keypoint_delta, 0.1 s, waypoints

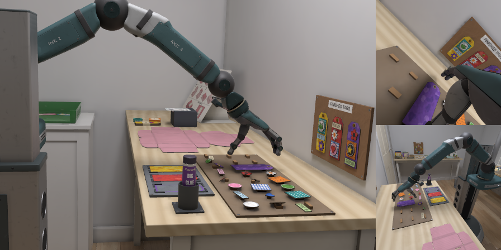R 209 292 1231, 1 100 0, 98 -1 19, 96, tips 16 -25 115, 21 118 116, 4 119 118. Base. Camera 343, 1 17 99, 100 -4 0

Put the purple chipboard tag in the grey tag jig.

R501500498498500500498501501t500499499i500500500m500500500 B498500500
